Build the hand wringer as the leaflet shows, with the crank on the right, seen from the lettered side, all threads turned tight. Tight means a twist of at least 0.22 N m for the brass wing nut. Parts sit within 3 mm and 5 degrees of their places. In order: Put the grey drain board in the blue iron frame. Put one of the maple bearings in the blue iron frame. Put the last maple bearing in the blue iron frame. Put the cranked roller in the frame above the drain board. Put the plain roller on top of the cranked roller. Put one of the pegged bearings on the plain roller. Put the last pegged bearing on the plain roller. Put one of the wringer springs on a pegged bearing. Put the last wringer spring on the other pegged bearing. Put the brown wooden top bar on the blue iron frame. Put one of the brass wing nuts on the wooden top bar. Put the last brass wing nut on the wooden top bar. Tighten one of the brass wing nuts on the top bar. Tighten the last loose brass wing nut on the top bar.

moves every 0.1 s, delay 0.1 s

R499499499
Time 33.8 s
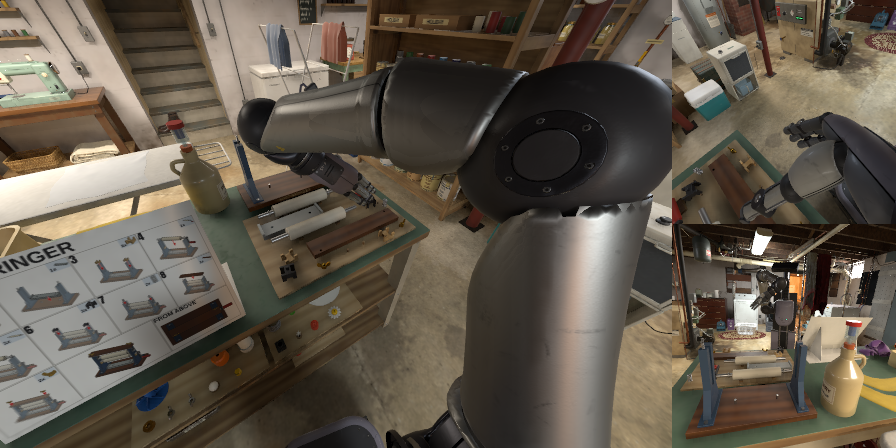C544 R508562350525564573579530446081t513490603i518589604m503590605r489590602e531515282 E483544

R499497499
R499492499e500493500
R499485499e500485500
R500476499e500477500
R500469499e500473499
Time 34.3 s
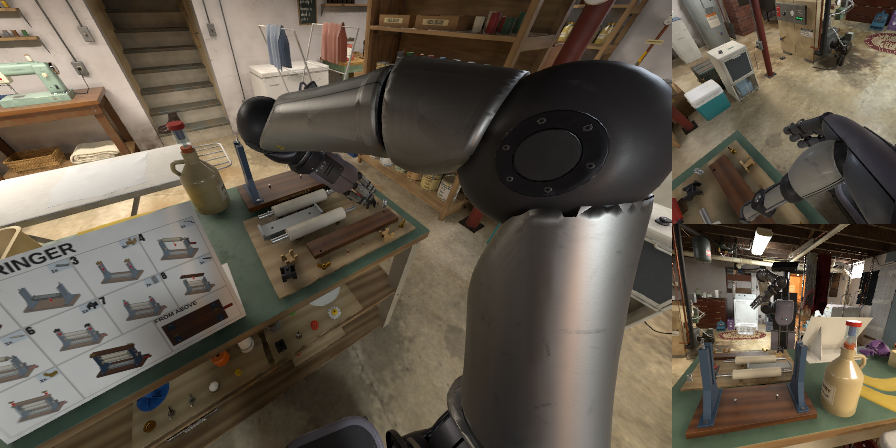C544 R508561349525564573579530446081t513490603i518589604m503590605r489590602e531515282 E483544

R500467499e500472499
R499468499e500472499
R499470499e500472500
R499471500e500472500
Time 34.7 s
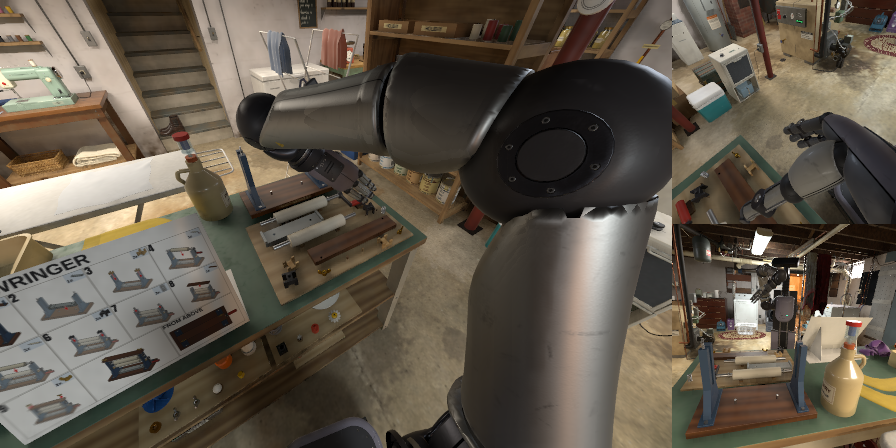C544 R508560350525564573579530446081t513490603i518589604m503590605r489590602e531515282 E483544

R499472500e500472500
R500472499e500472500
R500472499e500472500
R500471499e500472500
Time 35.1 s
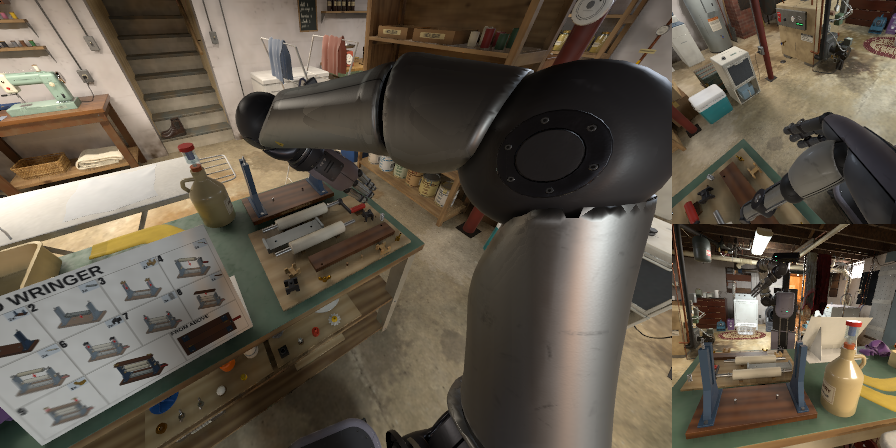C544 R508560350525564573579530446081t513490603i518589604m503590605r489590602e531515282 E483544

R499471499e500472500
R499472499e500472500
R499475499e500472501
R499481499e500476502
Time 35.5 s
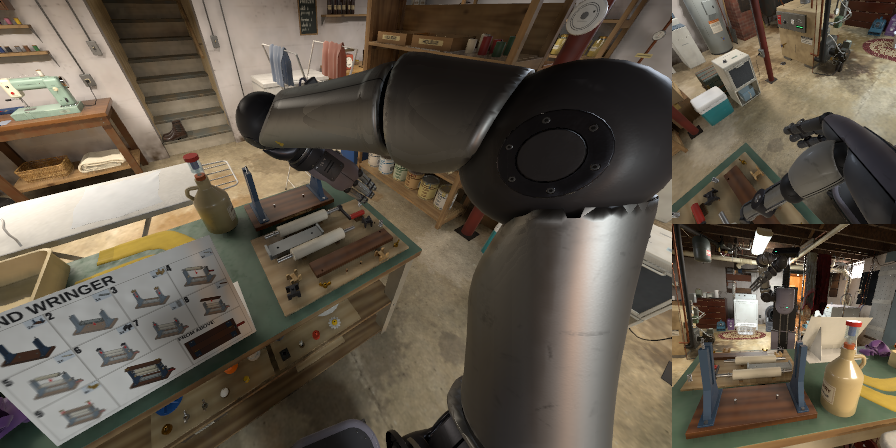C544 R508560350525564573579530446081t513490603i518589604m503590605r489590602e531515282 E483544

hold
hold
hold
hold
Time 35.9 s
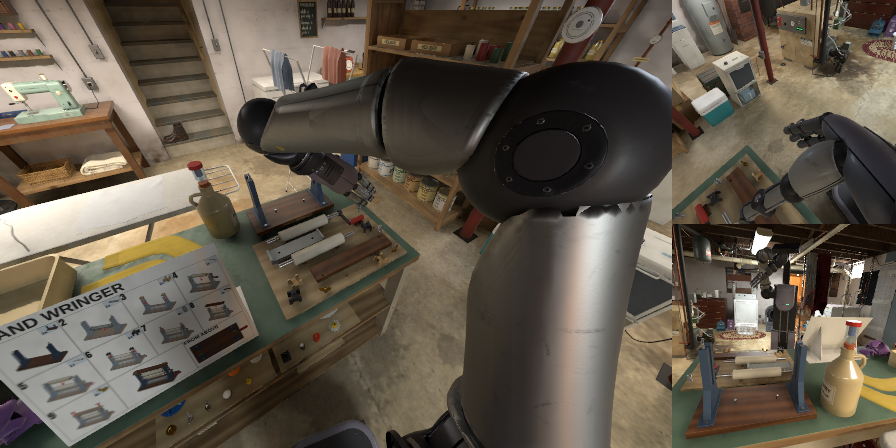C544 R508562350525564573579530446081t513490603i518589604m503590605r489590602e531515283 E483544

hold
B500498503
B501495510
B502490520
B503485530
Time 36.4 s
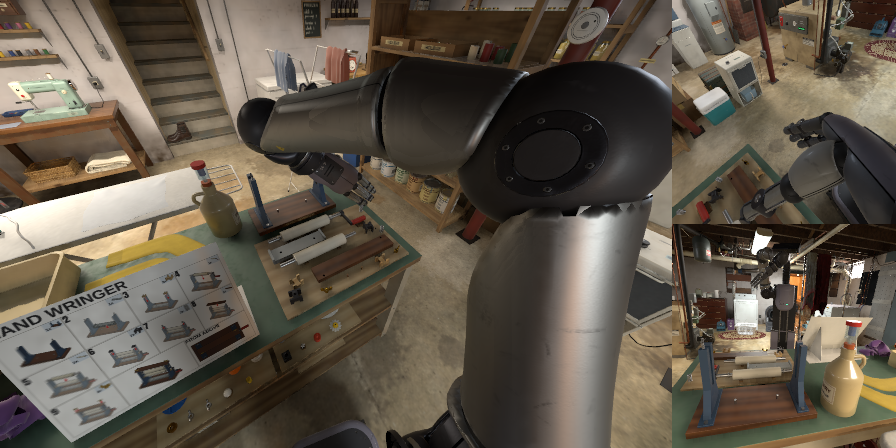C544 R508562350525564573579530446081t513490603i518589604m503590605r489590602e532515283 E483544

R501500501 B504481540
B505477548
B505473556
B506470563
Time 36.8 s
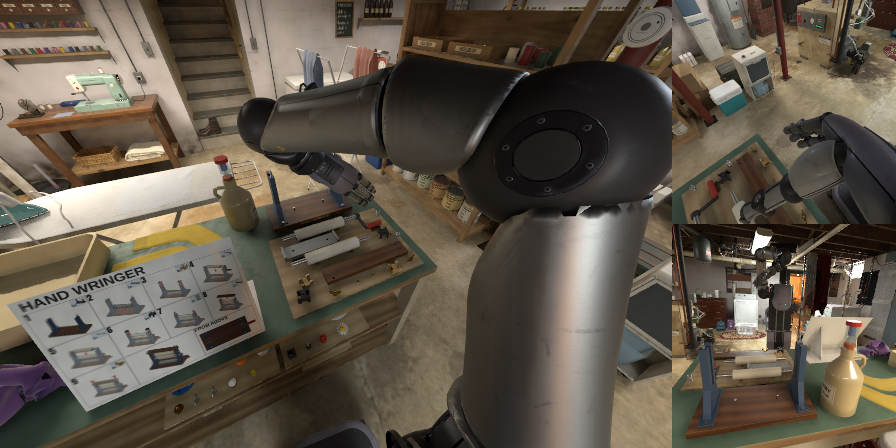C544 R508562350525564573579530446081t513490603i518589604m503590605r489590602e531515282 E483544

B508467569
B509464573
B509462578
B509461581
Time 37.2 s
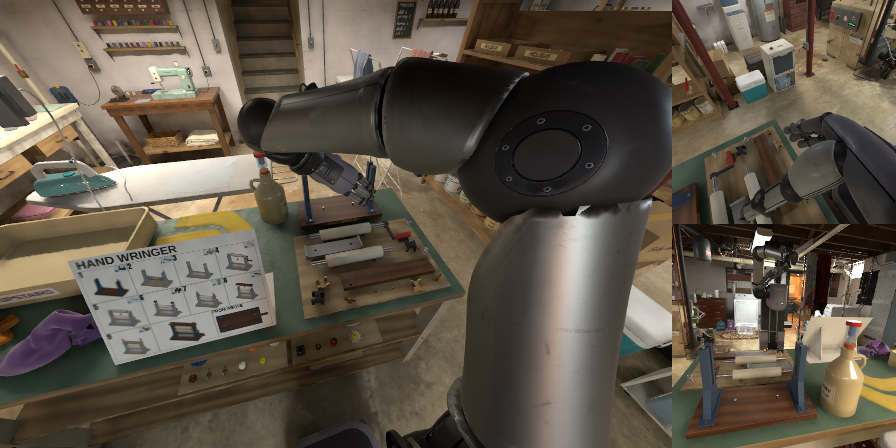C544 R508562350525564573579530446081t513490603i518589604m503590605r489590602e531515281 E483544

B509460582
B509460583
B510461582
B510462580
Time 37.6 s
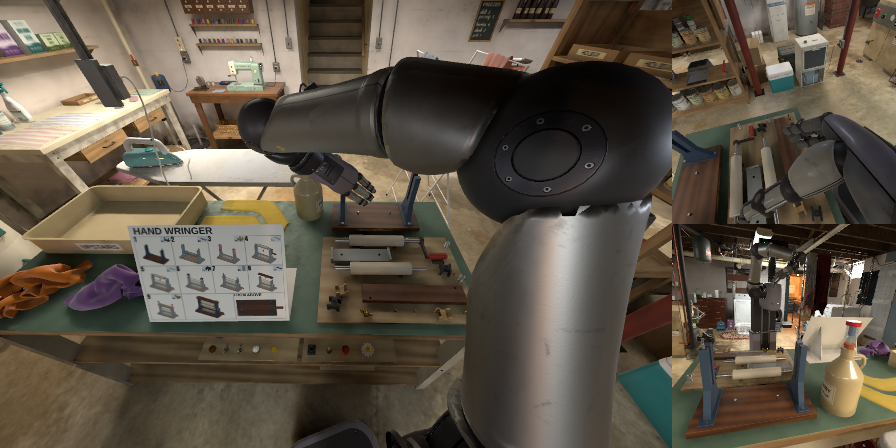C544 R508562350525564573579530446081t513490603i518589604m503590605r489590602e531515281 E483544

B509463577
B508465573
B507467568
B506470561
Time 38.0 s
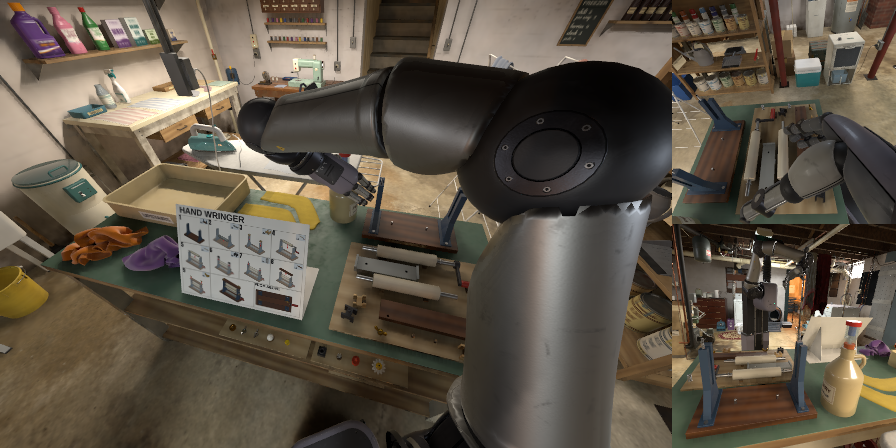C544 R508562350525564573579530446081t513490603i518589604m503590605r489590602e531515281 E483544

B505474554
B505478546
B504482537
B503487528
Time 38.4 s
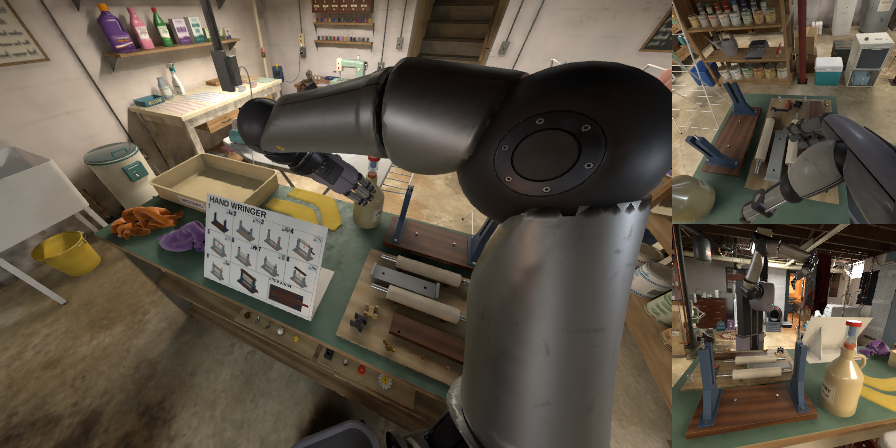C544 R508562350525564573579530446081t513490603i518589604m503590605r489590602e531515282 E483544

B501491518
B500496509
hold
hold
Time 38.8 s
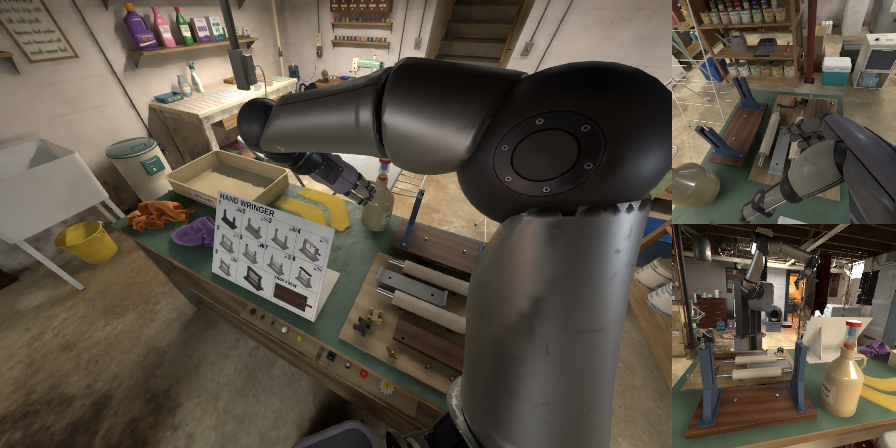C544 R508562350525564573579530446081t513490603i518589604m503590605r489590602e531515282 E483544

hold
hold
hold
hold
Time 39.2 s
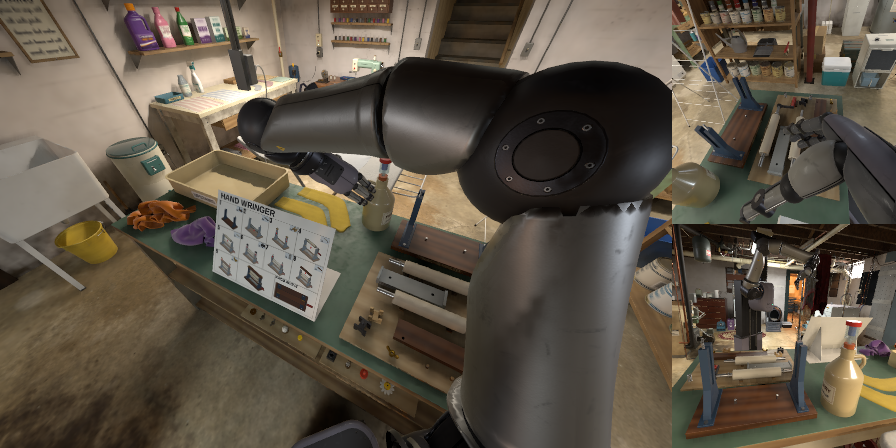C544 R508562350525564573579530446081t513490603i518589604m503590605r489590602e531515283 E483544

hold
E499500
E486501
E459502
E425503
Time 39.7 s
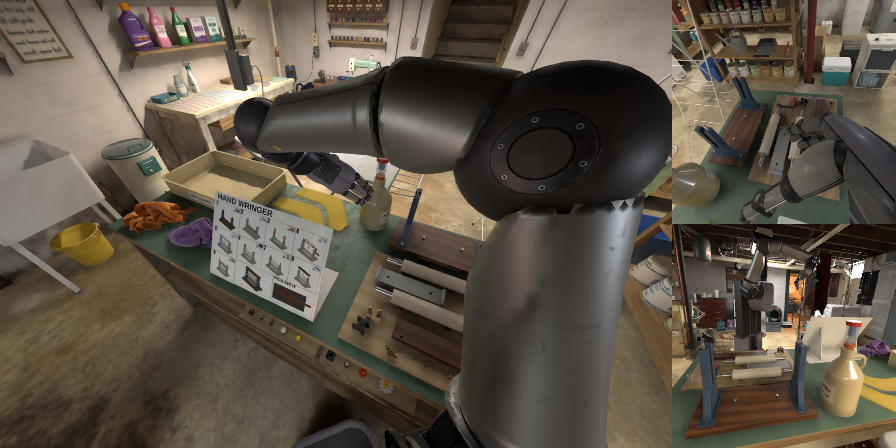C544 R505562350523564573580530448081t513490603i518589604m503590605r489590602e530515283 E481544

E396505
E384505
E390505
E416504
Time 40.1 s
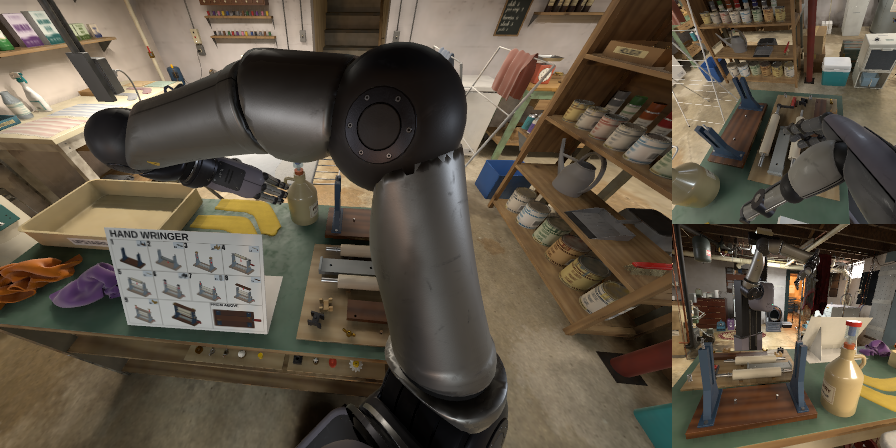C545 R456561341491564576594530485081t513490603i518589604m503590605r489590602e506515291 E457545

hold
hold
hold
hold
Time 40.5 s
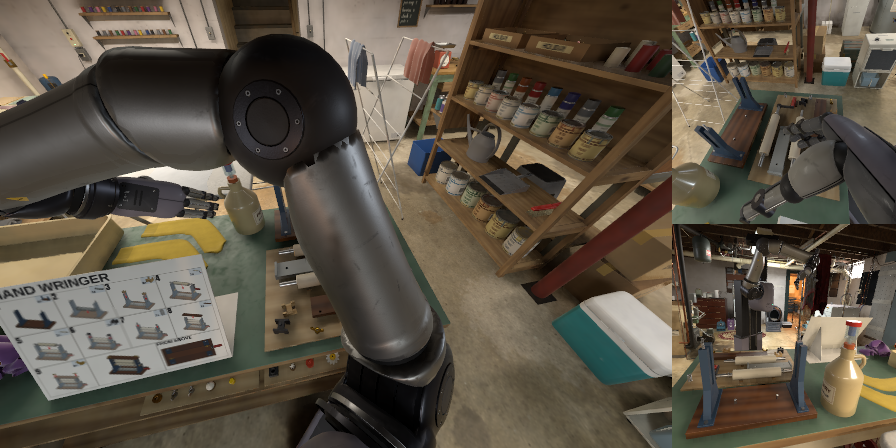C546 R433561329474564573595530507081t513490603i518589604m503590605r489590602e492514291 E444546

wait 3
R499496502499498499500t500506501i500494501m500493500r500493500
R498493506498495497500t500505501i500495501m500499500r500494500
R498494509497493496500t500514503i500492502m500494500r500494500
R498496511497492495500t500506500i500495500m500495500r500496500
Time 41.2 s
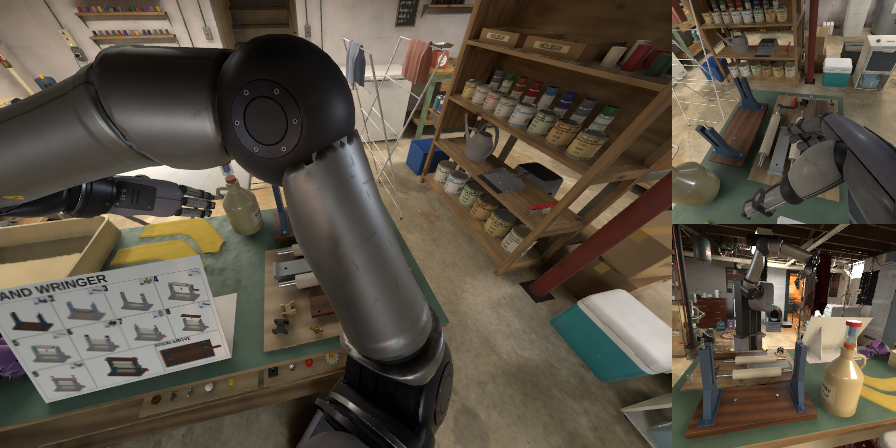C546 R432560329473565571595530509079t513494604i518584605m503586605r490585602e492515291 E444546

R497500514496489494500m500495500r500496500
R496503516495487492500m500495500
R496507519494484491500t500508500i500496500m500496500r500498500
R496511521493481489500t500499500i500500499m500498500
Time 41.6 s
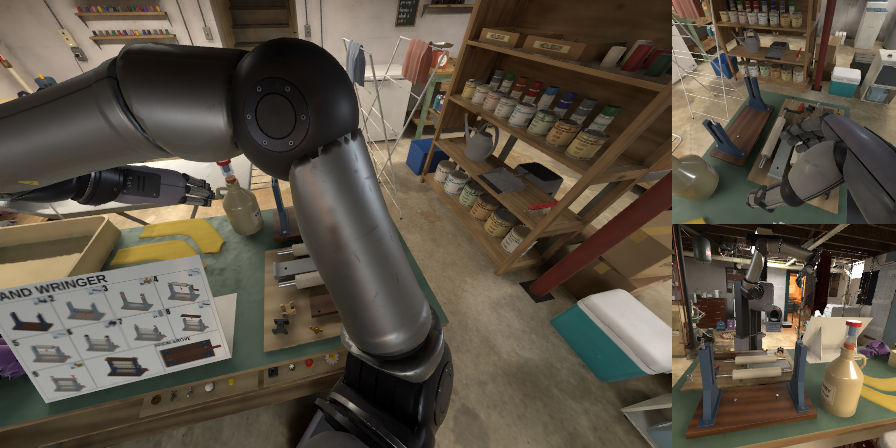C546 R431560333470570565595524518067t513500605i518579605m503581605r490581602e493515294 E444546

R497514522493480489500i500501500
R497517522492479489500i500502500
R498520520493478489500
R499522519493478489500
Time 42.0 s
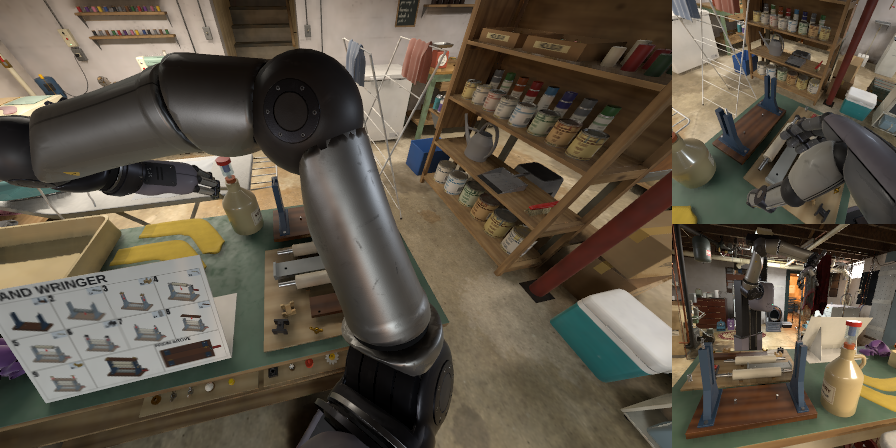C546 R430565340467578553592515536066t513500605i518579605m503579605r490580602e495518299 E444546

R501523518493478489500
R502524517493478490500
R504526515493478490500
R505528514494477490500
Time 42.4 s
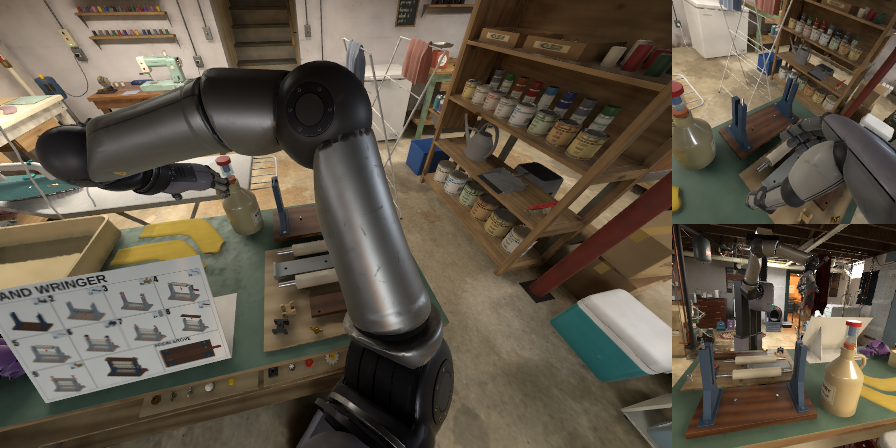C546 R430572346466586538583508556067t513500605i518579605m503579605r490580602e498520305 E444546

R507530513495477490500
R509530512495477490500
R510531511495477490500
R512532510496477490500
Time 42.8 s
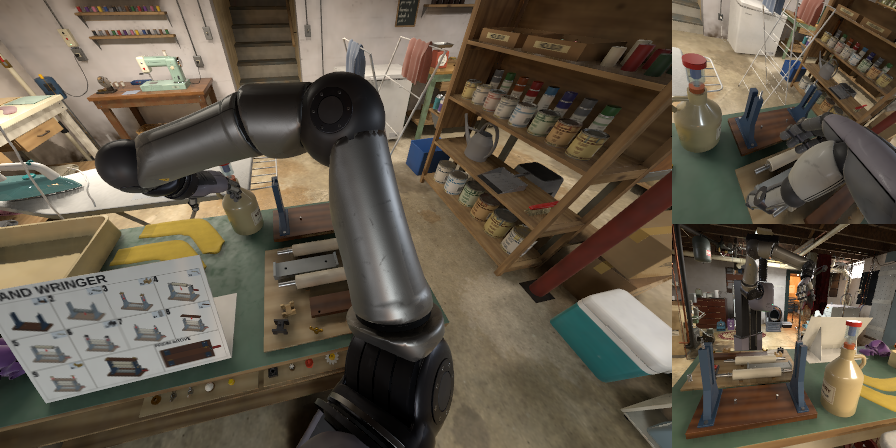C546 R431582350468591524567504574067t513500605i518579605m503579605r490580602e502523311 E444546

R514534509496477491500
R516535508497477491500
R519536507498476491500
R521537506499476490500
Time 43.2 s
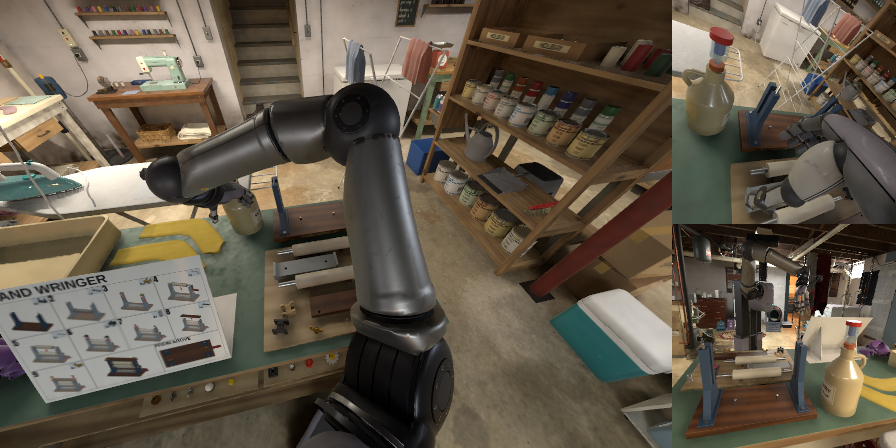C546 R436592353473595513547502588067t513500605i518579605m503579605r490580602e508527317 E444546

R523539505499476490500
R525541504500477490500
R527544504501477490500
R528547504502477490500
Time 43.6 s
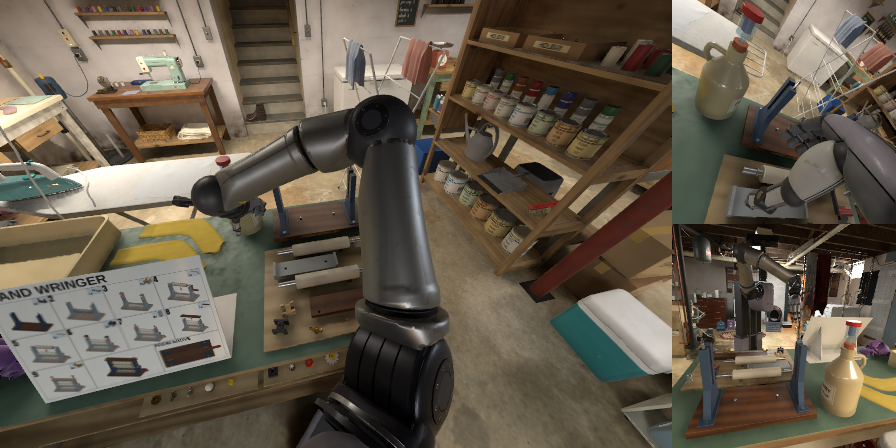C546 R443605355481598505522499597067t513500605i518579605m503579605r490580602e515531321 E444546

R530553503503477490500
R531558502504478490500
R529563502504481491500
R525565501504484492500
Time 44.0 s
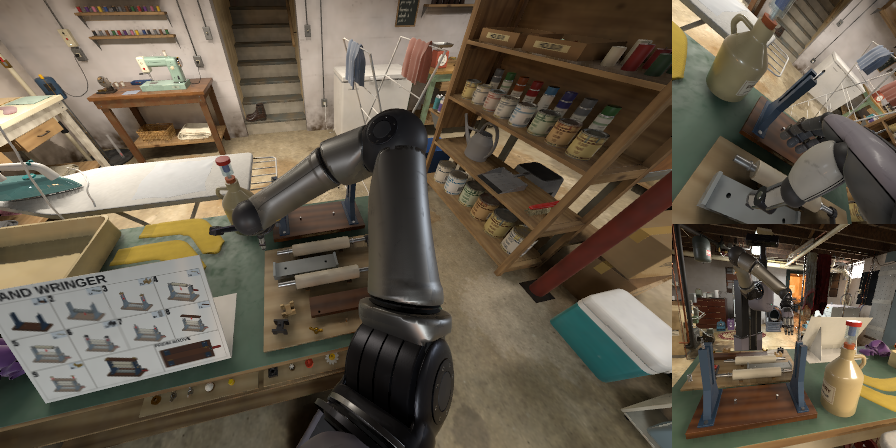C546 R452621357491599505497495600067t513500605i518579605m503579605r490580602e520537325 E444546

R520564501503488494500
R514560500502491496500
R509551500e489531514
R505540499501497499500e490527511
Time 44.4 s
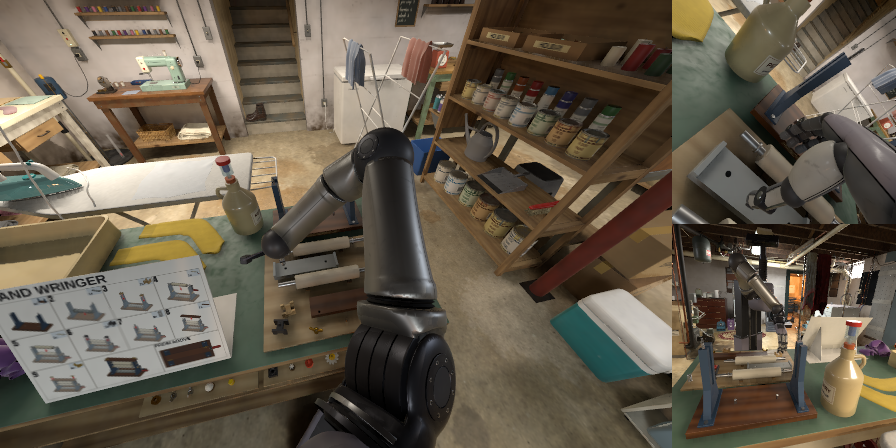C546 R459641358497600508482492598067t513500605i518579605m503579605r490580602e518545330 E444546

R503525499
R501513499
hold
hold
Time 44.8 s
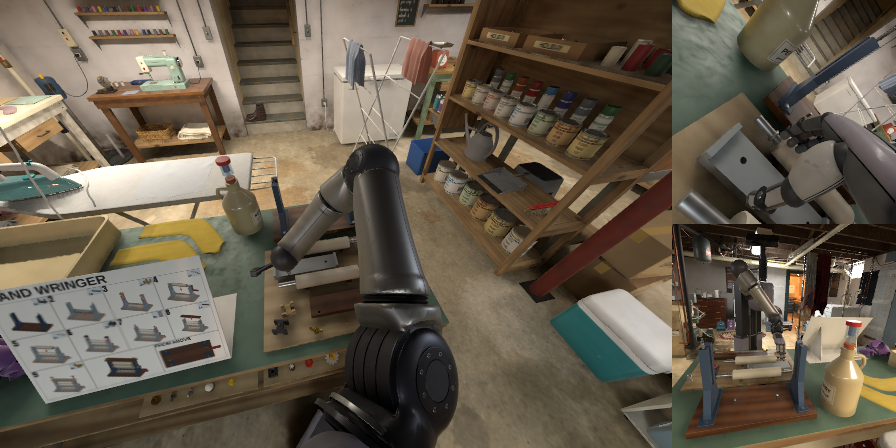C546 R461652358498600508479492597067t513500605i518579605m503579605r490580602e515552333 E444546

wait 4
R500498498
hold
hold
hold
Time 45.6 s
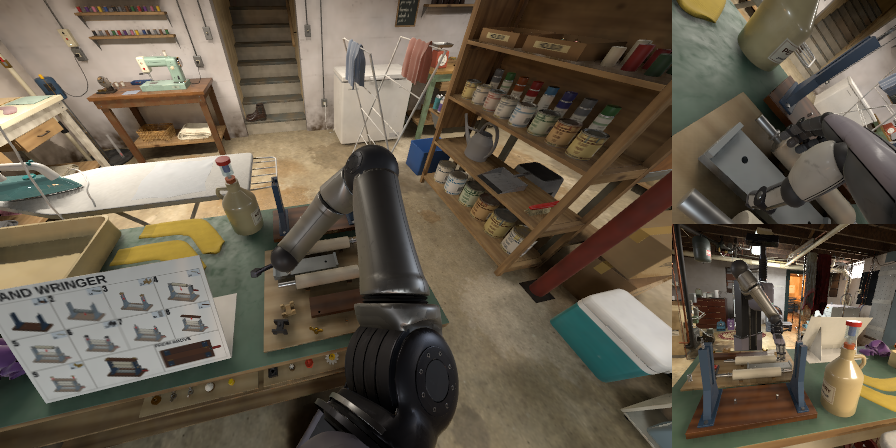C546 R461652358498600508479491597067t513500605i518579605m503579605r490580602e515552333 E444546

hold
Ri500501500
Rt500497500i501503500m500502500r500494500
Rt500494500i501506500m501505500r500472492
Rt500491499i502507499m501509500r501457473
Rt500493499m502509500r502462459
Ri501504499r502481463
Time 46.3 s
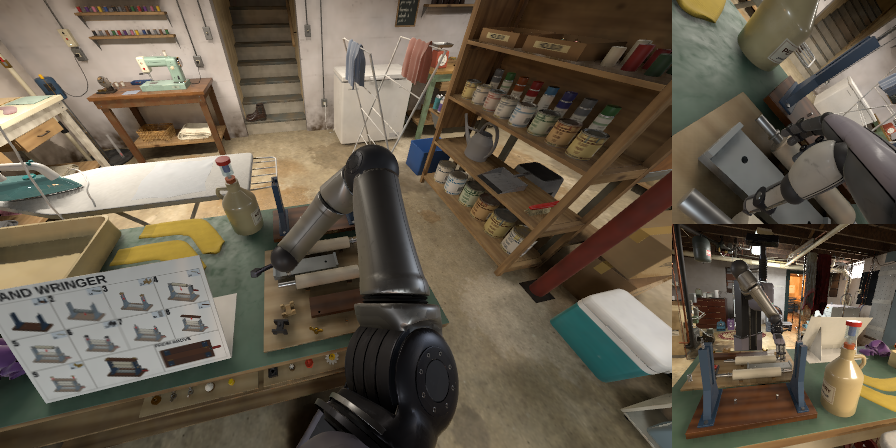C546 R461652358498600508479491597078t513494604i519585605m504584605r490553595e515552333 E444546

Rt500498499r501495478
hold
Rr500500496
Rr500500498
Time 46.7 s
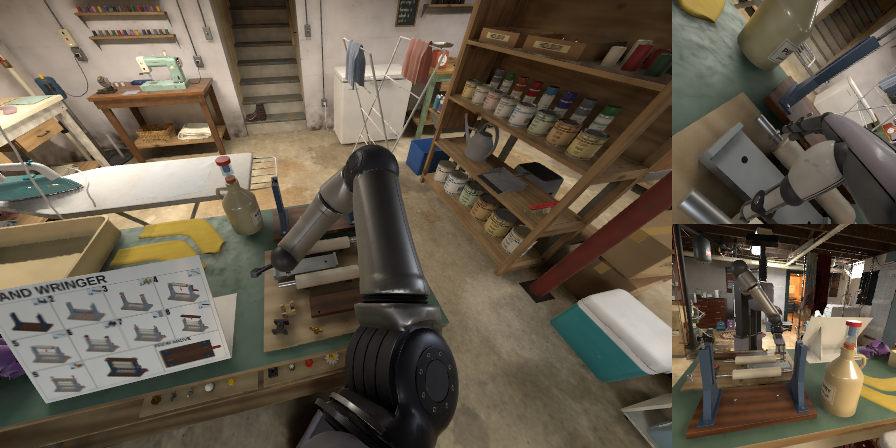C546 R461652358498600508479491597081t513490603i520589604m505589605r492534558e515552333 E444546

hold
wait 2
R500504499t500503501i500498501m500498500
R500509500t500510502i500492501m500490500
R499513500i500493501m500490500
